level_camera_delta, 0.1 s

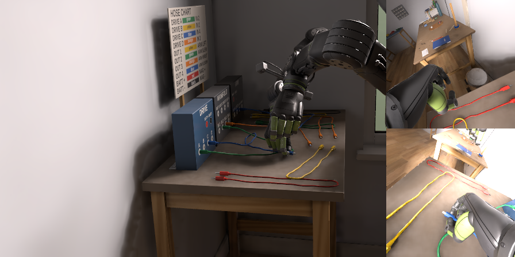R 273 497 1446, 18 98 -8, -42 1 -91, 0, tips 18 35 106, 18 57 108, 7 44 64, -10 41 57, -21 40 52. L 191 367 1201, -23 97 8, 31 0 95, 9, tips 18 -30 107, 18 -64 108, 7 -43 74, -10 -40 66, -21 -39 59. Base. Camera 504, -2 26 97, 100 7 0

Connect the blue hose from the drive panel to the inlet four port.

R503486509500489500499t502514492i503486491m500501498r499501499l500500500 L500500500500500500501t499501499i500500500m500499499r500500500l501500500 B500500500
